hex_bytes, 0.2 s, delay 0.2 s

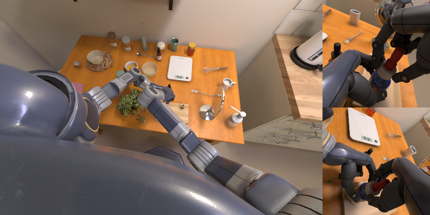R 15 659 340, 0 100 0, 67 0 74, 27, tips 15 25 124, 24 67 126, 7 67 125, -10 40 65, -21 40 59. L 15 709 345, 30 56 -77, -93 0 -36, 37, tips 16 -19 124, 24 -71 125, 7 -71 125, -10 -43 56, -22 -42 50. Base. Head 22 66. Camera 783, 0 91 41, 100 0 0

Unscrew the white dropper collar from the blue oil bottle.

8077FC7FF8077F749EE367F580C7FD8017FC7F47F47EE7F38007FF7EF80A80E7EA800800800800800800C5A800800800800800800800800800800800800800800800800800800800800
